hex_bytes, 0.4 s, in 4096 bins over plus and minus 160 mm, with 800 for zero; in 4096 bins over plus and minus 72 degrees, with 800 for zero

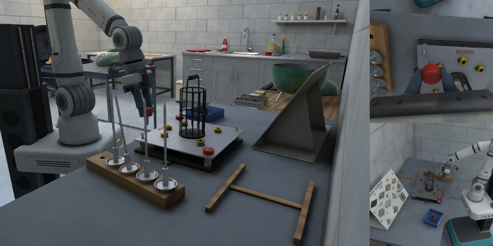R -117 236 825, 24 97 -10, 37 1 93, 36. Base. Camera 356, 0 31 95, 100 -1 0

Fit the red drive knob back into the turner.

6DBB849047EA8027A8C31800800800
